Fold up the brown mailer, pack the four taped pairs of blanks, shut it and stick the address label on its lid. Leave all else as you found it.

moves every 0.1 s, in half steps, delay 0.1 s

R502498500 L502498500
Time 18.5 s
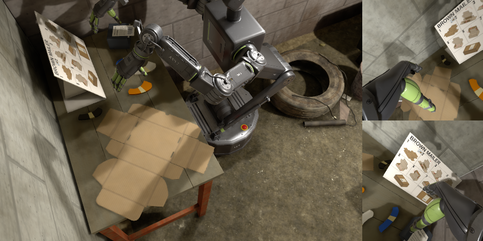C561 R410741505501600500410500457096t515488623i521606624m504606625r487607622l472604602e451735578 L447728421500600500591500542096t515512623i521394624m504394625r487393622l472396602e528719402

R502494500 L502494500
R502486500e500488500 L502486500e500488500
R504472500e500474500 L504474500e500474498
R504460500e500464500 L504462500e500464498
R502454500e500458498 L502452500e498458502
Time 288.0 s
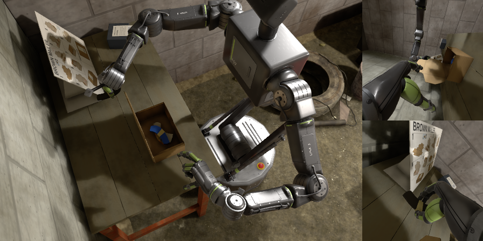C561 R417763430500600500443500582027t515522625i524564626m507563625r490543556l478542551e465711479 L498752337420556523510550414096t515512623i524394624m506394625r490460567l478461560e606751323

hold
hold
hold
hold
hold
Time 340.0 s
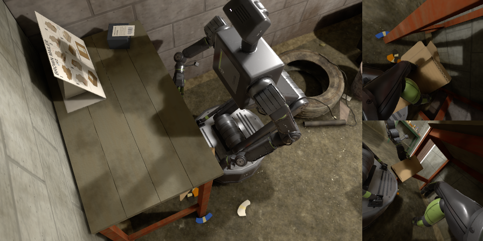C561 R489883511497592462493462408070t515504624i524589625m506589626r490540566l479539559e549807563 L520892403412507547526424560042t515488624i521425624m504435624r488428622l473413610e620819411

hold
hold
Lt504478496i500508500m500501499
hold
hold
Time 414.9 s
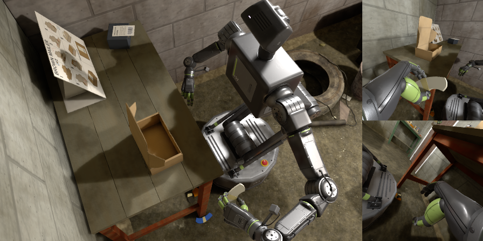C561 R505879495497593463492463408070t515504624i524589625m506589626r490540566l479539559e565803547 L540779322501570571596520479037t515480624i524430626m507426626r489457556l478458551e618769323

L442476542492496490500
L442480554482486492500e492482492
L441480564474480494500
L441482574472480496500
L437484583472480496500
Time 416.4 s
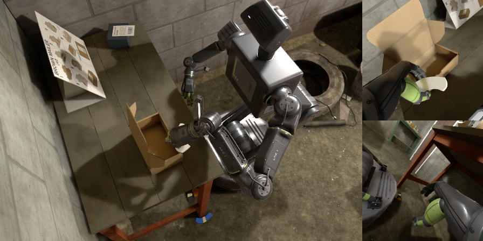C561 R505879495497593463492463408070t515504624i524589625m506589626r490540566l479539559e566803547 L490769381498599514597499522037t515480624i524430626m507426626r489457556l478458551e553760331

L442500528478484496500e434442541
L436516507486488498500e458460530
L424536489e476488520
L444534484500500500500e488508512
L476516490e496504504
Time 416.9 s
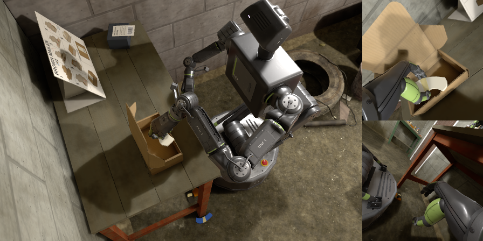C561 R505879495497593463492462408070t515504624i524589625m506589626r490540566l479539559e566804547 L471774384501600499594500533037t515480624i524430626m507426626r489457556l478458551e542752339

Le502500498
hold
hold
hold
hold
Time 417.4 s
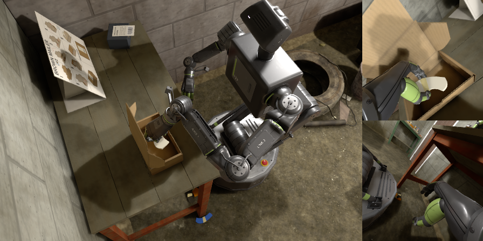C561 R505879495497593463492463408070t515504624i524589625m506589626r490540566l479539559e566804547 L470775383500600500595500532037t515480624i524430626m507426626r489457556l478458551e542752338

L502498498
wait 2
L498524502
L496548506
L496558504
L496556500
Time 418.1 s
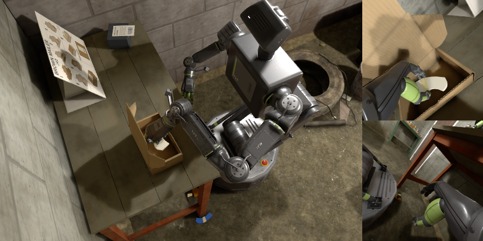C561 R505879495497593463492463408070t515504624i524589625m506589626r490540566l479539559e566804547 L469783384500600500595500532037t515480624i524430626m507426626r489457556l478458551e543757339

L494556496
L494552494
L498540494
L500522498t501491499i499505499m500504499
L500510498t500497500i500502500m500501500
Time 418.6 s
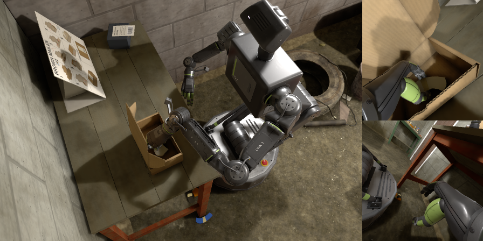C561 R505879495497593463492463408070t515504624i524589625m506589626r490540566l479539559e566804547 L468795384500600500595500532037t515480624i524430626m507426626r489457556l478458551e545764339

Lt500501500i500499500m500499500
Lt500503500i500496500m500496500
Lt500505500i500494500m500494500
Lt500508500i500488500m500491500r500502504l501502503
Lt500504500i500488500m500492500r500501503l500501503
Li500489499m500494499r500502507l501502505
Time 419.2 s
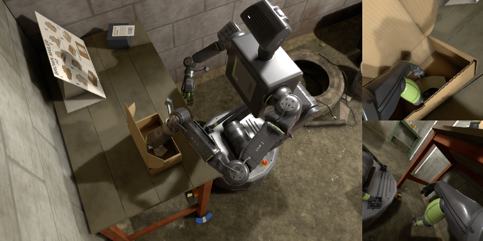C561 R505879495497593463492462408070t515504624i524589625m506589626r490540566l479539559e566804547 L468795384500600500595500532052t515488625i524422626m507419626r490458558l478459552e545764339

Lr500500504l500501503
Lt500499500i500500499
Lt500497499i500502500m499500500r500501504l501501504
Lt500493499i500504500m500504500r500501502l501500502
Lt500489499i500505501m500506500r500500499l501499499
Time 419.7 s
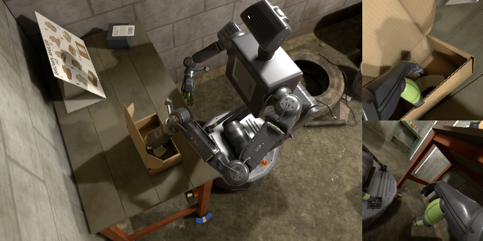C561 R505879495497593463492462408070t515504624i524589625m506589626r490540566l479539559e566804547 L468796384500600500595500532056t515486624i524416625m506415625r490459564l479461558e545764339

L500492500t500490499i500505500m500506499r500500497l501500497
L498456500t500506501i500502501m500501501r500500502l500500502
L496418500500498500500m500499501r500501503l500501503e484454504
L502400500i500499500r500500502l500500502e482444506
L516404504r500500501l500500501e490446500
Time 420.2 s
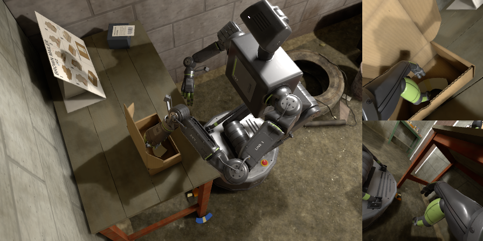C561 R505879495497593463492463408070t515504624i524589625m506589626r490540566l479539559e565803547 L467784384500600500594500533051t515486625i524420626m506419625r490460565l479461559e542756339

L548424510
L576444511502500500500
L570458495512506506500
L552468474520514512500
L544472458524518514500
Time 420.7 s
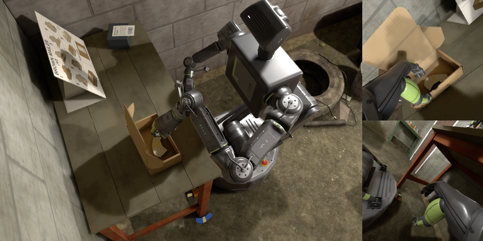C561 R505879495497593463492462408070t515504624i524589625m506589626r490540566l479539559e566804547 L481767385497600505595502530053t515487625i524420625m506419625r490460566l478461560e550752332

L542472450528520516500
L542474442528520516500
L543476434528518516500
L543478428528518516500
L543478424528520516500
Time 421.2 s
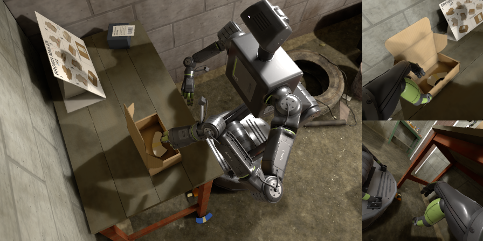C561 R505879495497593463492462408070t515504624i524589625m506589626r490540566l479539559e566804547 L493759371484594531598512514053t515487625i524420625m506419625r490460566l478461560e579759320

L543480422526520516500
L541482422526518516500
L541484424528518516500
L539486426528520516500
L539490430526520516500
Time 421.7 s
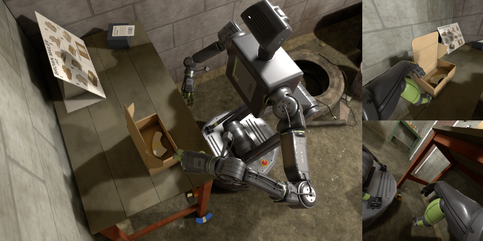C561 R505879495497593463492462408070t515504624i524589625m506589626r490540566l479539559e566804547 L504754351478579557597526501053t515487625i524420625m506419625r490460566l478461560e604762318

L537492436526520516500
L536494442528520516500e518514506
L534496450526520516500
L532498460520518516500
L530504472512516518500
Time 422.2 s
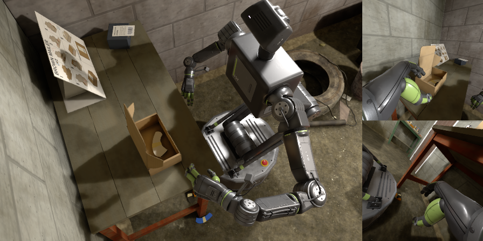C561 R505879495497593463492463408070t515504624i524589625m506589626r490540566l479539559e565803547 L515751335479560578590542492053t515487625i524420625m506419625r490460566l478461560e608766320

L536512482494512520500
L542522488480508522500
L548534492474506522500e544512512
L550542494474504520500e544524518
L532528498484504514500e528520514
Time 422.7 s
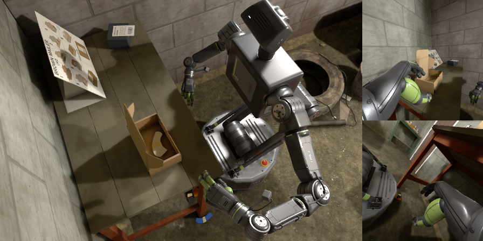C561 R505879495497593463492463408070t515504624i524589625m506589626r490540566l479539559e566804547 L526757331473564572579557478053t515487625i524420625m506419625r490460566l478461560e618770323

L508510500494502504500
hold
hold
hold
hold
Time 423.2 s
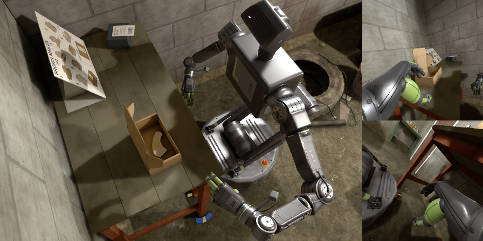C561 R505879495497593463492463408070t515504624i524589625m506589626r490540566l479539559e566804547 L529760331472566569577559475053t515487625i524420625m506419625r490460566l478461560e619771324

L496500502
hold
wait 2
L524530502488502510500
L552562502478504520500
L564580505474504524500
